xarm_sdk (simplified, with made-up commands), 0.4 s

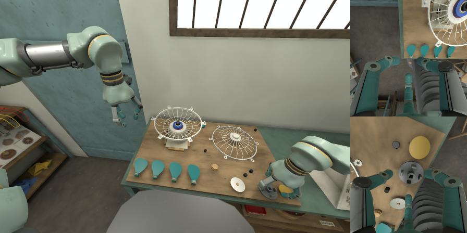R 350 -360 64, 0 0 -100, -98 20 0, 76, tips 0 -46 146, 39 23 146, -40 23 146. L 424 240 299, 1 0 -100, 52 -86 1, 42, tips 0 29 146, 25 -15 146, -26 -14 146. Base. Camera 109 10 596, 76 10 -64, 13 -99 0
right.set_servo_cartesian([350.1, -360.2, 64.3, -179.9, -0.3, -101.5])
right.set_gripper_position(452)
right.move_thumb(0.0, -46.1, 146.4)
right.move_index(39.4, 22.7, 146.4)
right.move_middle(-39.8, 22.8, 146.5)
left.set_servo_cartesian([424.2, 239.5, 299.0, 179.6, -0.3, 31.1])
left.set_gripper_position(253)
left.move_thumb(0.0, 28.8, 146.5)
left.move_index(25.3, -15.0, 146.4)
left.move_middle(-25.5, -14.5, 146.5)
base.move(0.0, 0.0, 0.0)

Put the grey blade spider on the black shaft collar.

right.set_servo_cartesian([351.9, -359.7, 56.2, -179.8, -0.2, -101.6])
right.set_gripper_position(397)
right.move_thumb(0.0, -38.1, 146.4)
right.move_index(32.4, 18.7, 146.4)
right.move_middle(-32.8, 18.8, 146.5)
left.set_servo_cartesian([424.3, 239.7, 299.0, 179.6, -0.3, 31.1])
left.set_gripper_position(255)
left.move_thumb(0.0, 28.9, 146.4)
left.move_index(25.5, -15.1, 146.5)
left.move_middle(-25.5, -14.3, 146.5)
